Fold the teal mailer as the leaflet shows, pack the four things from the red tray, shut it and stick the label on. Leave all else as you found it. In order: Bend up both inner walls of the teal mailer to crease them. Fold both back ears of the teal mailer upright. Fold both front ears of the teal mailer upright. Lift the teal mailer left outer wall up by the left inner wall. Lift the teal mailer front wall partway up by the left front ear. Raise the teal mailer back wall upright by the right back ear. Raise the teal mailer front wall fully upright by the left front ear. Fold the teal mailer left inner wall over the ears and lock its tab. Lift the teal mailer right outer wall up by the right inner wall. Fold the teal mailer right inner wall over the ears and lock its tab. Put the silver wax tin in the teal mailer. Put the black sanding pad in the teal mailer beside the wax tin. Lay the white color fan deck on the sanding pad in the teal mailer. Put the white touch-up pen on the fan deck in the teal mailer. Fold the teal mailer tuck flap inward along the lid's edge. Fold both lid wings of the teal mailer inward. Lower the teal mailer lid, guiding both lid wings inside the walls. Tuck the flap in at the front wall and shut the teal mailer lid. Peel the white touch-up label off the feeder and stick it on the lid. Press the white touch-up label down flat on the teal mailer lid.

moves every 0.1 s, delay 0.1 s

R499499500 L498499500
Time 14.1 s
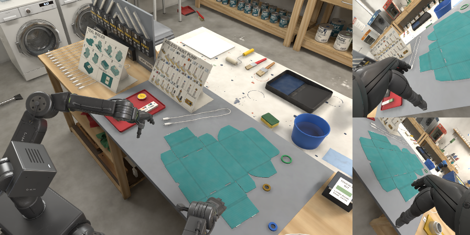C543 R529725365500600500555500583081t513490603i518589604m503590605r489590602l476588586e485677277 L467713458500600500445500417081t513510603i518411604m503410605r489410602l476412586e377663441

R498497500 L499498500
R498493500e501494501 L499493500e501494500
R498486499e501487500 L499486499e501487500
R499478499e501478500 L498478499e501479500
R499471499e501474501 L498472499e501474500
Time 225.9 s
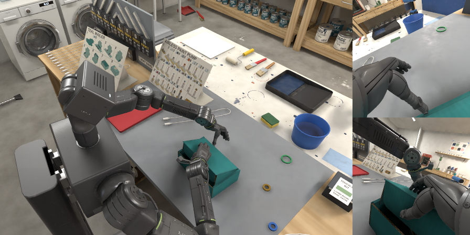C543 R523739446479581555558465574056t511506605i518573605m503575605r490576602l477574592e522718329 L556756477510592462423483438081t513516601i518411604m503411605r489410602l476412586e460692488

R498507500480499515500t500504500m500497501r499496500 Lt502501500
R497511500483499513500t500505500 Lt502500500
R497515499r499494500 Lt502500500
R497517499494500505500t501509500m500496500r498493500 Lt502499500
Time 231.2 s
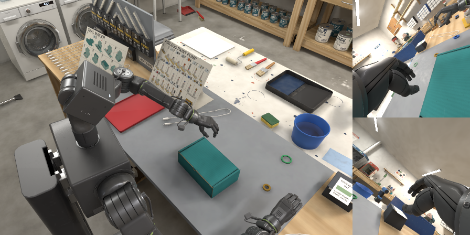C543 R607732383568547556536412530030t513519604i518561605m504561605r489561602l477563592e506728314 L540729464534594494407534515020t512477605i518445605m503445605r489443602l477442592e438681503

R501500496500500500500 B500468520
B500459525
B500452530
B500445534
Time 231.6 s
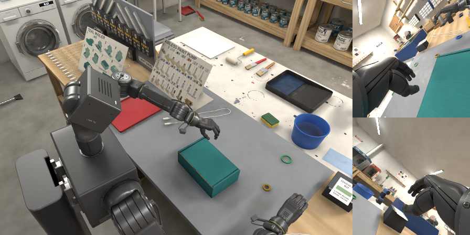C543 R612732382565547560535412531030t513519604i518561605m504561605r489561602l477563592e514728309 L541729460534594496407534510020t512477605i518445605m503445605r489443602l477442592e438681494

B500440537
B500435540
B501433541
B501431542
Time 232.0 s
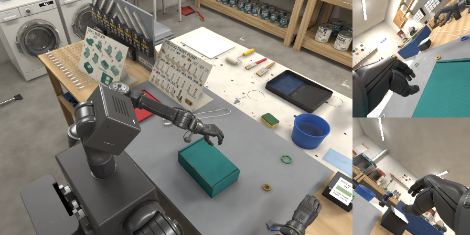C543 R624732381559547566531412535030t513519604i518561605m504561605r489561602l477563592e534728298 L545729451534594499406534500020t512477605i518445605m503445605r489443602l477442592e438681474

B501431542
B501433542
B501436540
B501440537
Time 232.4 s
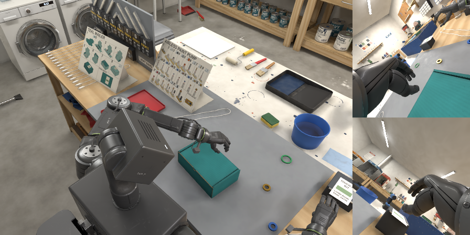C543 R638732381550547573527412538030t513519604i518561605m504561605r489561602l477563592e558728288 L551729441534594504407534489020t512477605i518445605m503445605r489443602l477442592e442681451

B500445534
B500452530
B500459525
B500468520
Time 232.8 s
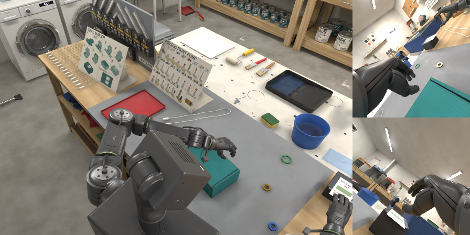C543 R649732382542547577523412541030t513519604i518561605m504561605r489561602l477563592e579728282 L557729433533594507408534480020t512477605i518445605m503445605r489443602l477442592e447681433

B500477514
B500487508
hold
hold
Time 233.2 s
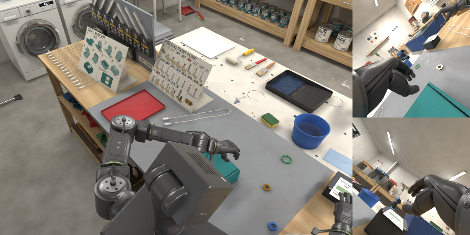C543 R654732384539547579521412542030t513519604i518561605m504561605r489561602l477563592e588728280 L559729430533594509409534475020t512477605i518445605m503445605r489443602l477442592e449681425

hold
hold
hold
hold
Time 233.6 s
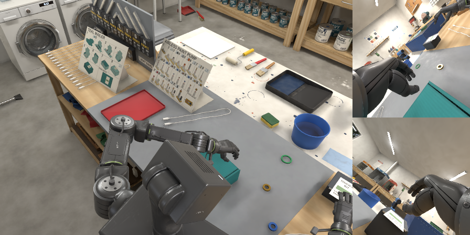C543 R654732384539547579521412542030t513519604i518561605m504561605r489561602l477563592e588728280 L559729431533594508409534475020t512477605i518445605m503445605r489443602l477442592e450681425

hold
hold
R505519505
R513539511
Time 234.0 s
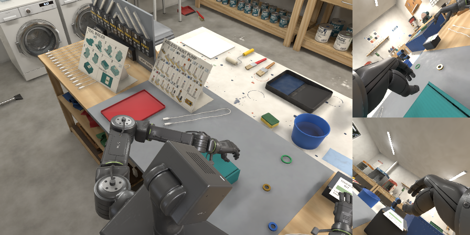C543 R654732384539547579521412542030t513519604i518561605m504561605r489561602l477563592e588728280 L559729431533594509409534475020t512477605i518445605m503445605r489443602l477442592e450681425

R522552519
R527550525
R527535527
R523520524
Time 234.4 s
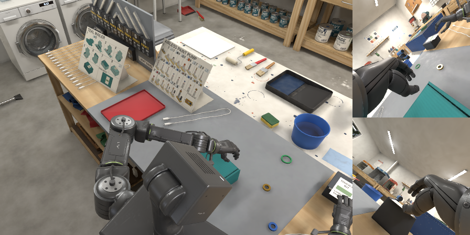C543 R660745389539546580521411541030t513519604i518561605m504561605r489561602l477563592e588728293 L559729431533594509409534475020t512477605i518445605m503445605r489443602l477442592e450681425

R515508516
hold
hold
R500498499
